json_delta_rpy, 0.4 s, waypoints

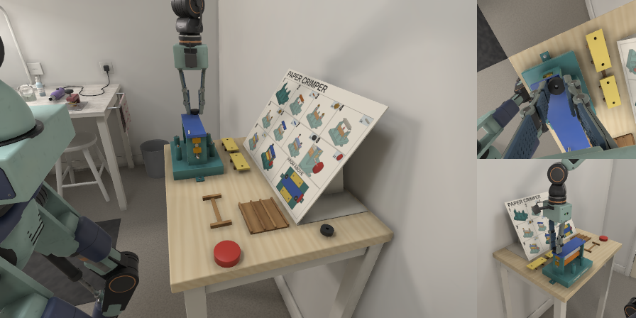R 408 288 154, 0 0 -100, 99 -13 0, 25. Base. Camera 330 -490 399, 25 84 -49, 96 -27 2

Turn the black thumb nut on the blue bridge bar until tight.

{"arm": {"position": {"x": -0.1, "y": 2.0, "z": -0.1}, "rotation": {"roll": 0.0, "pitch": 0.0, "yaw": -29.8}, "grip": 0.16}}
